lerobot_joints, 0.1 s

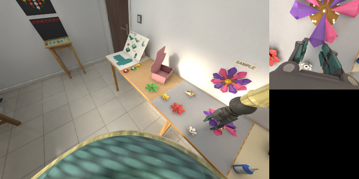R joints 148 20 -20 134 -28 -10 60, 480 -426 844, 1 0 -100, -86 -51 -1, 45. Torso joints 603. Base. Camera 126 19 1449, 65 16 -75, 25 -97 0
{"j1.pos": 147.7, "j2.pos": 20.1, "j3.pos": -19.9, "j4.pos": 133.6, "j5.pos": -28.3, "j6.pos": -10.2, "j7.pos": 59.7, "grip.pos": 40, "t1.pos": 602.6, "forward.pos": 0.0, "left.pos": 0.0, "turn_left.pos": 0.0}

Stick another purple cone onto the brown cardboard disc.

{"j1.pos": 146.7, "j2.pos": 20.2, "j3.pos": -19.9, "j4.pos": 133.3, "j5.pos": -28.3, "j6.pos": -9.4, "j7.pos": 59.7, "grip.pos": 38, "t1.pos": 602.6, "forward.pos": 0.0, "left.pos": 0.0, "turn_left.pos": 0.0}
